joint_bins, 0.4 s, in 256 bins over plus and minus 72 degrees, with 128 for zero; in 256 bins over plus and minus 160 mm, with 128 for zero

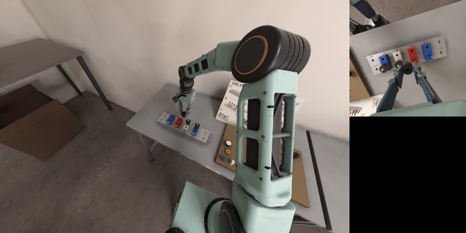R joints -20 40 22 90 -18 54 53, 473 312 131, 0 -1 -100, 9 100 -1, 29. Torso joints 436. Base. Head 24 50. Camera -10 166 694, 59 26 -77, 40 -92 0

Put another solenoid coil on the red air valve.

123 133 127 122 127 129 131 39 128 128 128 128 128 128
